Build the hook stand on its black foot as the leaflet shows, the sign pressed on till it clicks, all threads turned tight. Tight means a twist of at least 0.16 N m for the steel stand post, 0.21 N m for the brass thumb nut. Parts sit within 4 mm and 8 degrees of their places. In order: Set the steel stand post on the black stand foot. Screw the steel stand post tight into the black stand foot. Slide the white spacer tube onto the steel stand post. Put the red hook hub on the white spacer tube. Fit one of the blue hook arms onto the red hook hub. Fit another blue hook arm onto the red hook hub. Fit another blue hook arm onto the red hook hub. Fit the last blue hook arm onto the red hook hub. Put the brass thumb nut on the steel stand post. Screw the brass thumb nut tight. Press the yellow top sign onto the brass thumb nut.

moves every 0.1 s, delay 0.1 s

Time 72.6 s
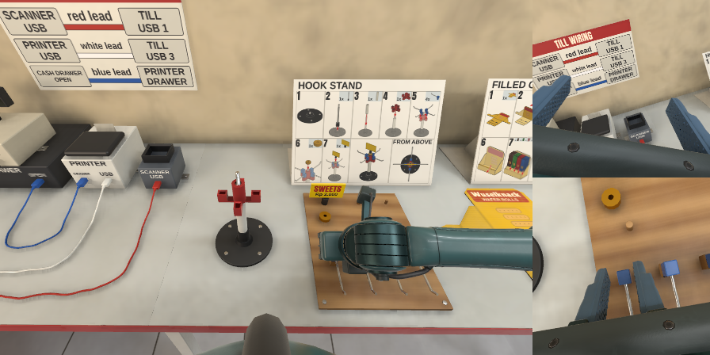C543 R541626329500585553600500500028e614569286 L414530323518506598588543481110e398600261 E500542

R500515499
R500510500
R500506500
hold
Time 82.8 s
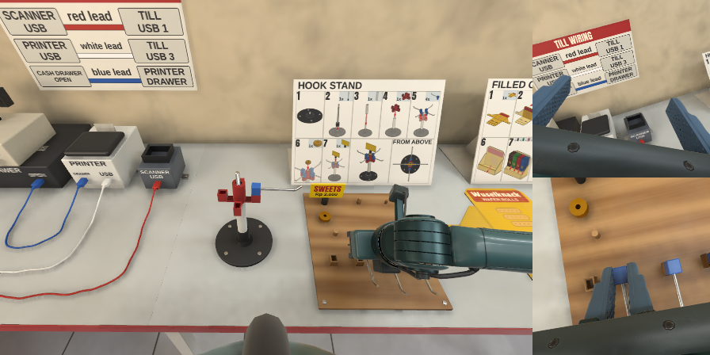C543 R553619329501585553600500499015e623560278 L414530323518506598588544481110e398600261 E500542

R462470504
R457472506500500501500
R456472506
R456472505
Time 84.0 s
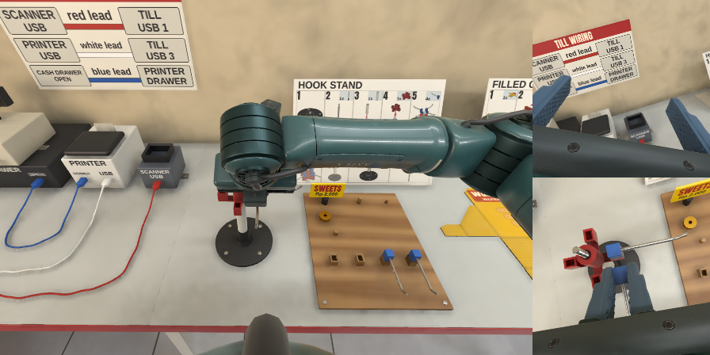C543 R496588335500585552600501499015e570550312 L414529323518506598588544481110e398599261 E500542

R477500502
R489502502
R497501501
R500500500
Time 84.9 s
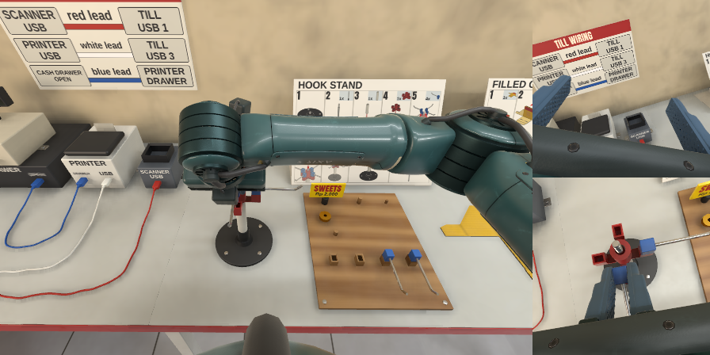C543 R489588335500585552600501499015e564551312 L414529323518506598588543481110e398599261 E500542

R501505499
R500505500
R500506500
R500506499
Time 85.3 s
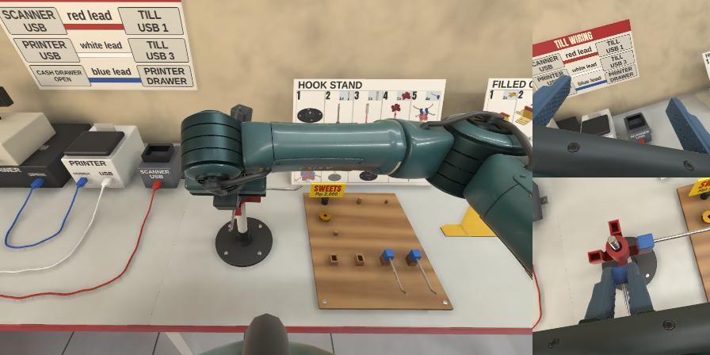C543 R490591334500585552600501498015e564552312 L414529323518506598588543481110e398599261 E500542

R500506500
R500505500
R500505500
R500505500
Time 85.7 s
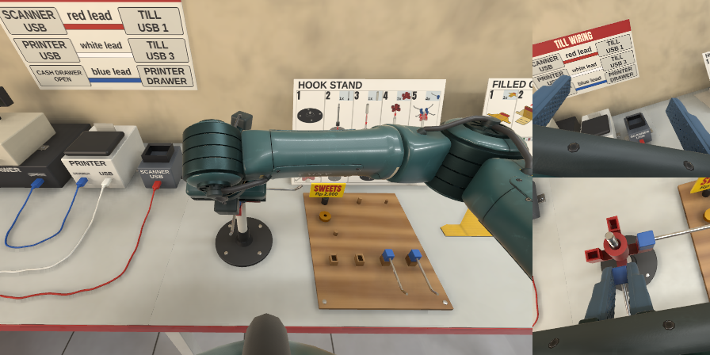C543 R490593334500585553600501498015e564553312 L414529323518506598588543481110e398599261 E500542

R500505500
R500504500
hold
hold
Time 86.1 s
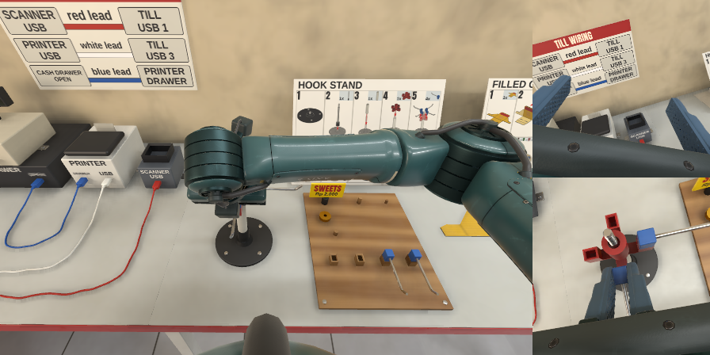C543 R490595335500585553600501498015e564554312 L414529323518506598588544481110e398599261 E500542

hold
R502500500500494500500
R503500500500487500500
R505500500500482499500
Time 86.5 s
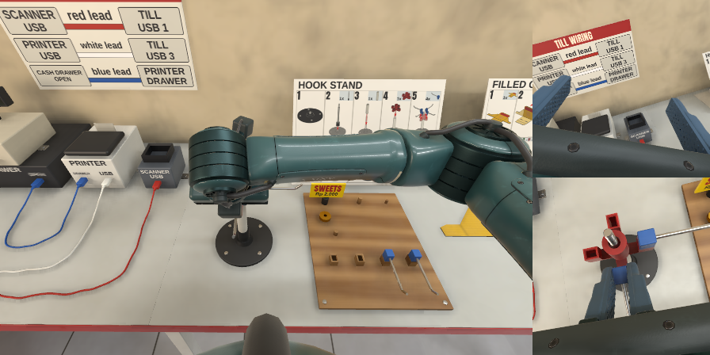C543 R490595335497585553600501504015e566554312 L414529323518506598588543481110e398599261 E500542

R506500501500479499500
R506500502500476500500
R506500502499474500500
R507501503499472500500
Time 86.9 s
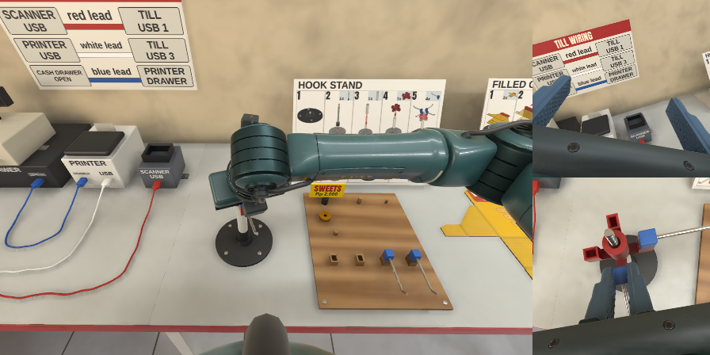C543 R493595335480585549593501536015e577553310 L414529323518506598588543481110e398599261 E500542

R507501504500470500500
R506501505500469499500
R506501506500468499500
R505502507499469499500
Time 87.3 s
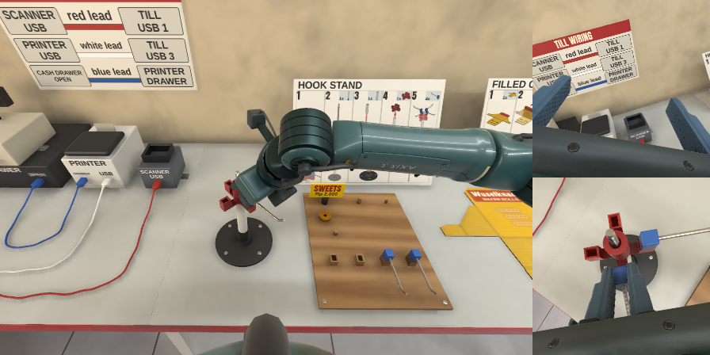C543 R496594337458585533563501577015e592553305 L414529323518506598588543481110e398599261 E500542

R504502508500470499500
R503502508500470499500
R502502508500472499500
R501502508500475499500
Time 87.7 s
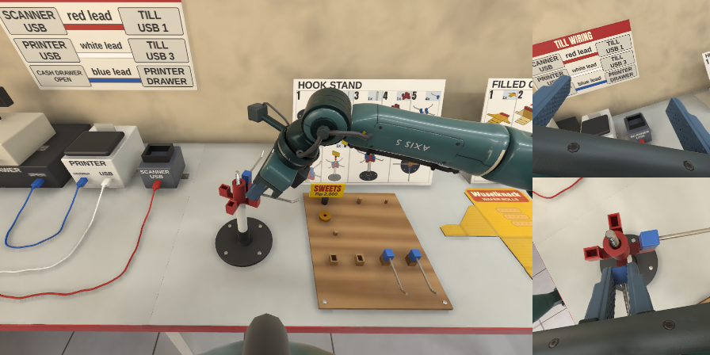C543 R497594340449584515530501596015e595554304 L414529323518506598588544481110e398599261 E500542

R500503507500477499500
R500503506500481499500
R499503504500485499500
R499502502500491499500
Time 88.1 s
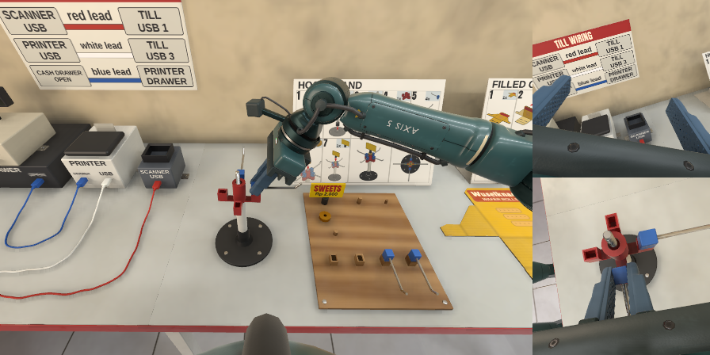C543 R497594343446584499499500600015e592555305 L414529323518506598588544481110e398599261 E500542

hold
hold
R499502500500500500511
hold
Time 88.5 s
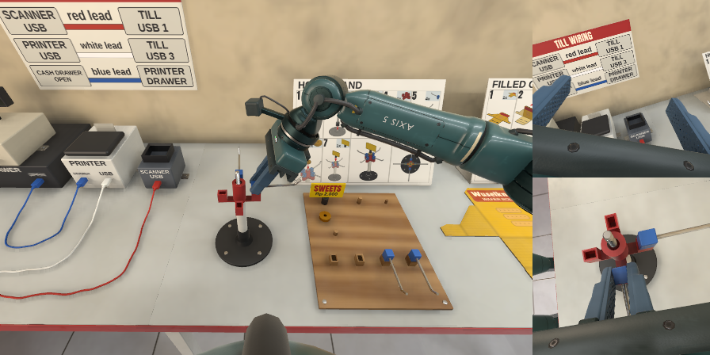C543 R497594343446584496494500600016e590556306 L414529323518506598588544481110e398599261 E500542

R499502500500500499500
hold
hold
hold
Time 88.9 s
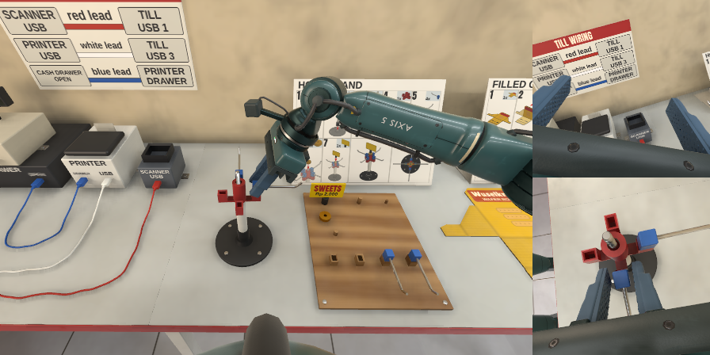C543 R497594343446584496494500600026e590556306 L414529323518506598588543481110e398599261 E500542

R503492500500500500510
R507483500500501500500
R518476498500507500500
R529476496500515500500
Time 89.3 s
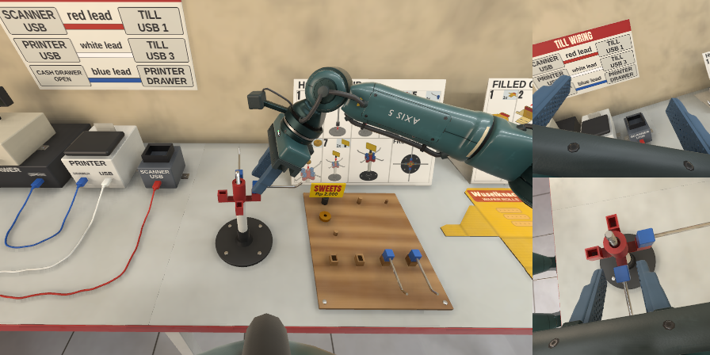C543 R501588343446584498498500600036e594553305 L414529323518506598588543481110e398599261 E500542

R540482494500523500500
R545492491500528500500e546487471
R548498489500531500500e544490467
R549501489500532500500e541494464
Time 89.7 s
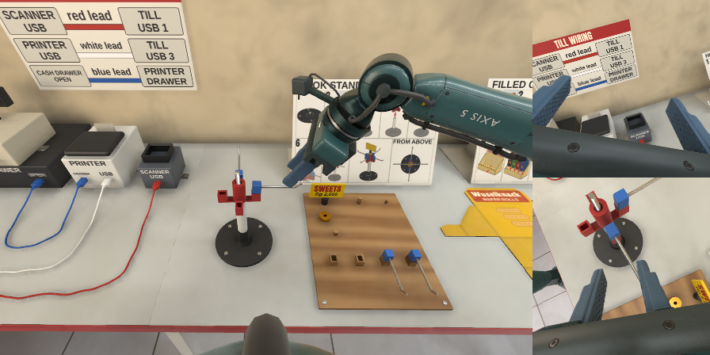C543 R519584340450584520536500593036e612549293 L414530323518506598588543481110e398600261 E500542

R548508490500531500500
R546516491500531500500
R544524490500531500500
R542528490500529500500
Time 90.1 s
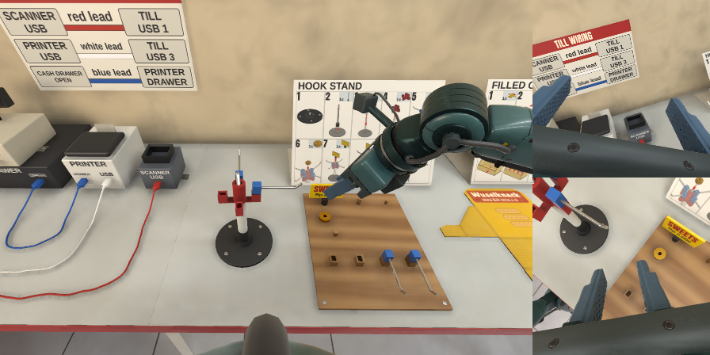C543 R540591335464584540575500567036e626550278 L414530323518506598588543481110e398600261 E500542

R540531491499527500500
R538534492499527500500
R536537491500526500500
R534538491500525500500
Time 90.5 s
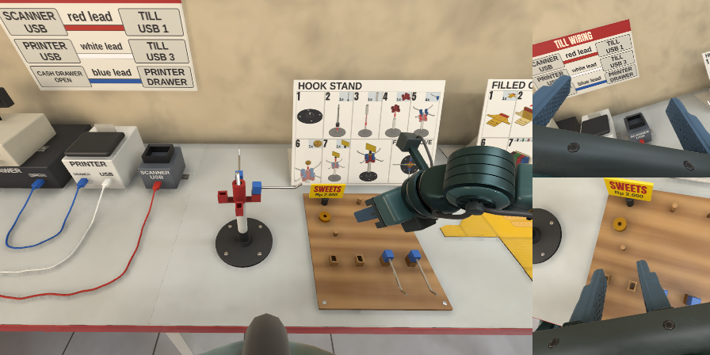C543 R557605332483585550595500532036e631554266 L414530323518506598588543481110e398600261 E500542

R531537492500522500500
R527533494500519500500
R520526495500515500500
R514519496500511500500e501502498
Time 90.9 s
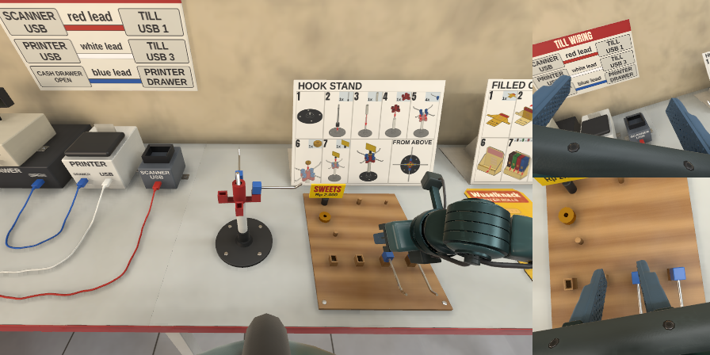C543 R568620329497585553600501504036e633558262 L414530323518506598588544481110e398600261 E500542

R508510498
hold
hold
R500500500500500500500
R500501500500501500492
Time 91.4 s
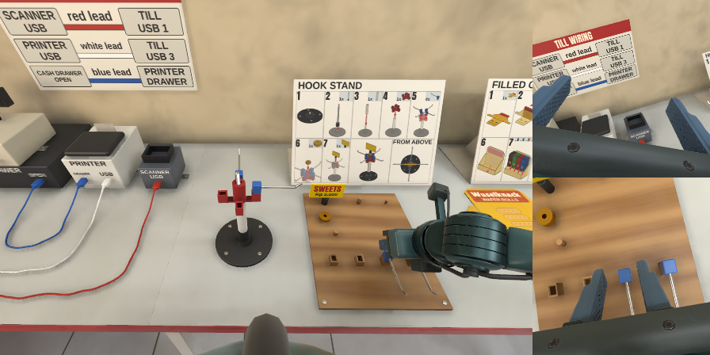C543 R570622328500585553600500499036e633557261 L414530323518506598588544481110e398600261 E500542

R500506500
R500513501
R500517501
R500518500
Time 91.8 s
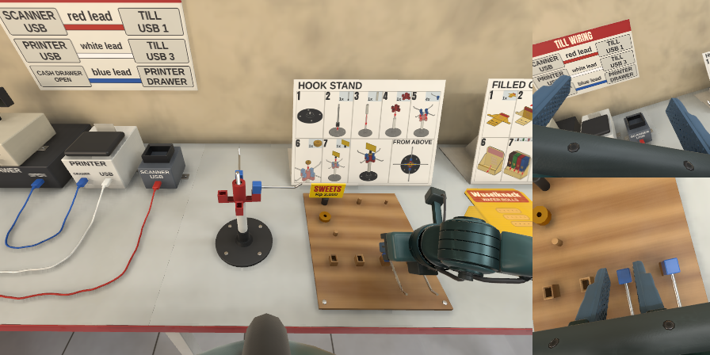C543 R570627329501585553600500498028e632559262 L414530323518506598588544481110e398600261 E500542

R500515499
R500510500501499500500
R500505500
hold
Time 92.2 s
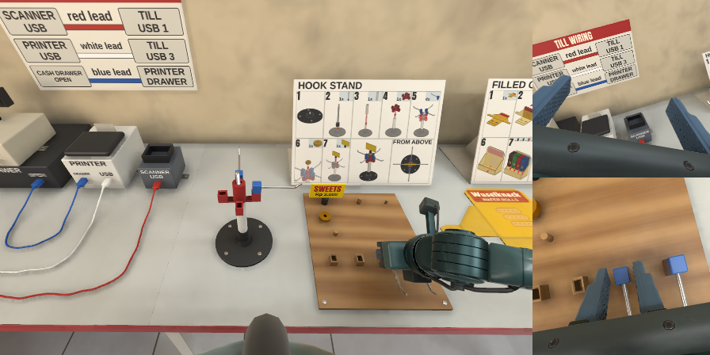C543 R571631328500584554600500499028e632561262 L414530323518506598588544481110e398600261 E500542

hold
R500500500500500500472
hold
hold
hold
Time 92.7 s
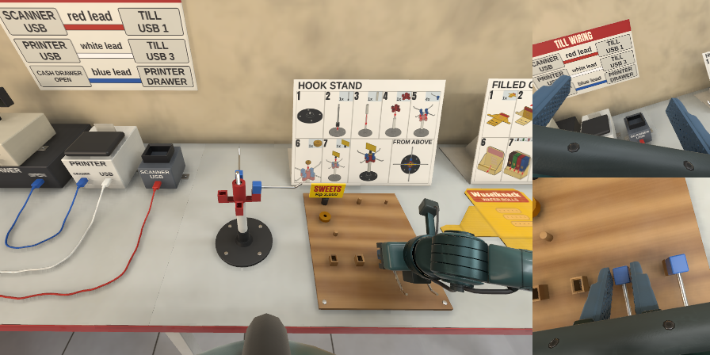C543 R570631328500584554600500499017e632561262 L414530323518506598588543481110e398600261 E500542

hold
hold
R500490500
R499479500
R493469501
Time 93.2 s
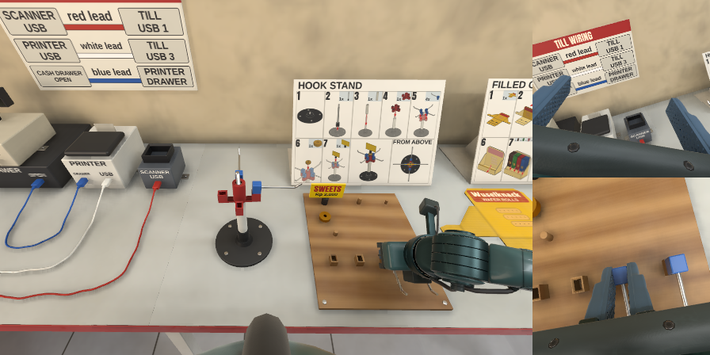C543 R570630328500584554600500499015e632561262 L414530323518506598588543481110e398600261 E500542

R483463501
R470466503
R460472504500499500500e479501539
R454475505
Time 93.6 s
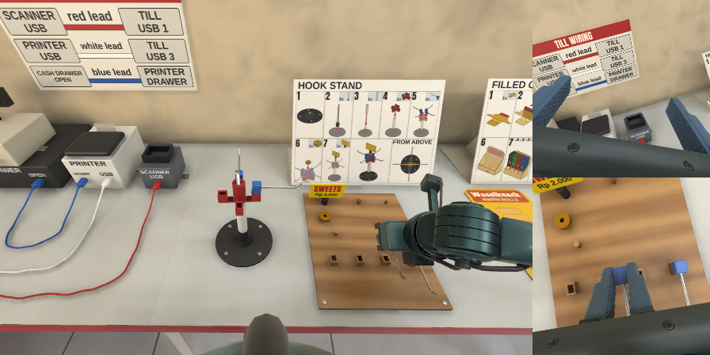C543 R561614329500584553600501499015e628559272 L414530323518506598588544481110e398600261 E500542

R454475505500498500500
R454476504
R454476504500499500500
R453477504500499500500e457494540
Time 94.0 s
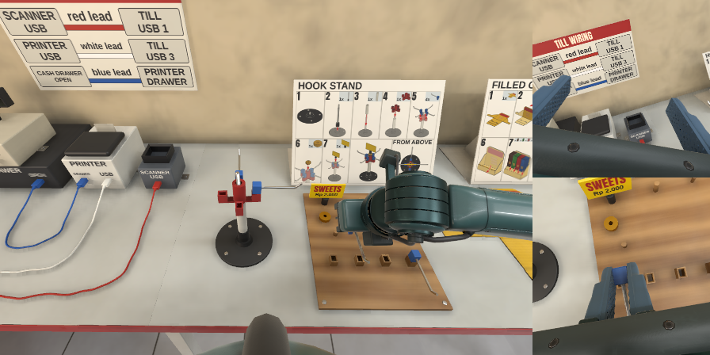C543 R541604331499585553600500502015e613560290 L414530323518506598588544481110e398600261 E500542

R453477505500498500500e455491536
R452478505e454491532
R452480504
R450483504501498500500
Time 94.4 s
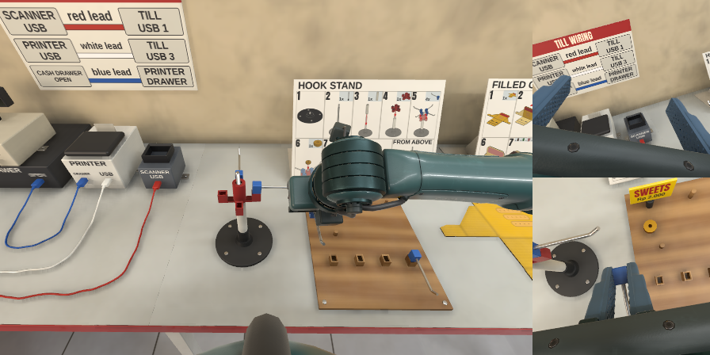C543 R520594333498585553600500504015e593556305 L414530323518507598588544481110e398600261 E500542

R450486505
R451490505500499501500
R456494504500499501500
R466498502
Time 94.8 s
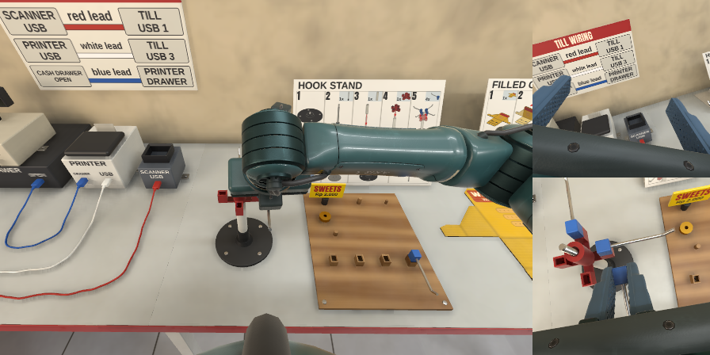C543 R499588334497585553600500506015e573553311 L414530323518507598588543481110e398600261 E500542

R477501502
R489501501
R497501500
R500500500500499500500
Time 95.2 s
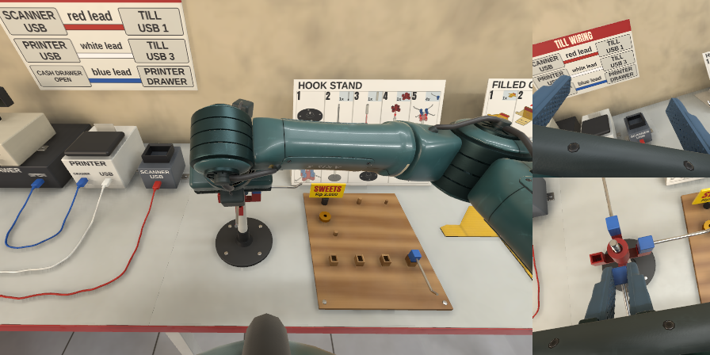C543 R490588335497585553600500506015e567553312 L414530323518506598588544481110e398600261 E500542

hold
hold
R500501500
R501503500
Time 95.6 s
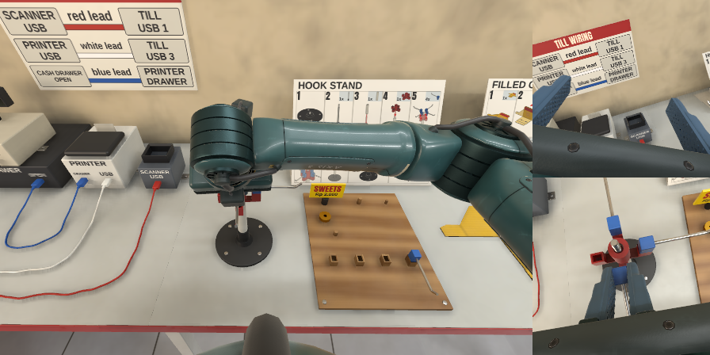C543 R490588335496585553600500507015e567553312 L414530323518506598588543481110e398600261 E500542

R501504500
R500505500499499500500
R500505500
R500506500500500500500
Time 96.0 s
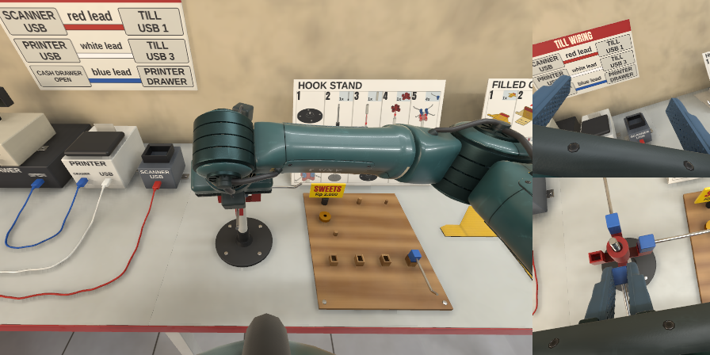C543 R490590335496585552600500508015e567554311 L414530323518506598588543481110e398600261 E500542

R500505500
R500505499
R500505500
R500505500
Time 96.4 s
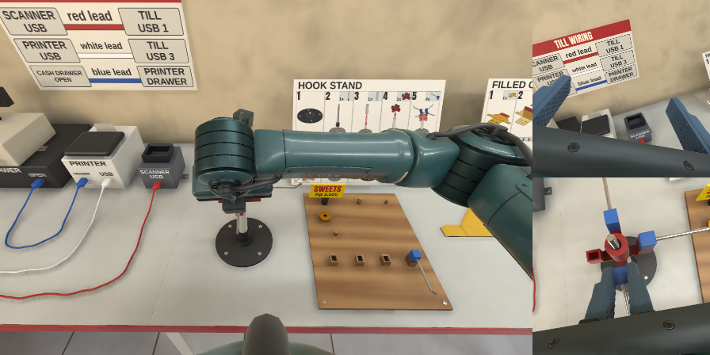C543 R490593335496585553600500508015e567556311 L414530323518506598588543481110e398600261 E500542

R500505500
R500505500
R500505500
hold
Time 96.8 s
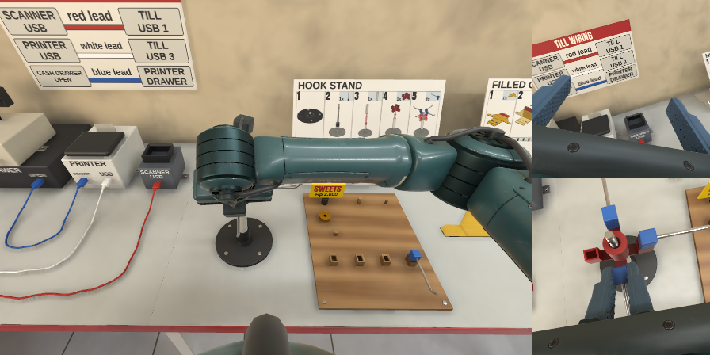C543 R490595335496585553600500507015e567557311 L414530323518506598588543481110e398600261 E500542

hold
hold
hold
R502500500500493500500
